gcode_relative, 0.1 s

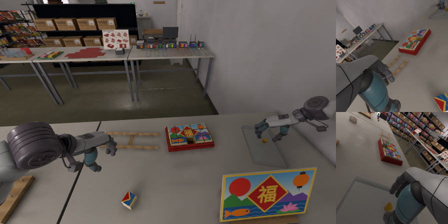R 499 -713 82, 0 1 -100, 69 73 0, 52, tips 21 22 153, 30 94 155, 6 94 155. L 565 104 191, 0 0 -100, -77 64 0, 52, tips 21 -21 153, 30 -94 155, 5 -94 155. Base. Camera 195 -28 678, 73 -25 -63, -33 -94 0

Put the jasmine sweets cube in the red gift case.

T1 G91 G1 X0.0 Y0.0 Z0.0 A0.0 B0.0 C0.0 S52.3
T2 G91 G1 X-20.2 Y-9.6 Z-15.6 A-0.5 B-0.1 C-0.8 S52.6
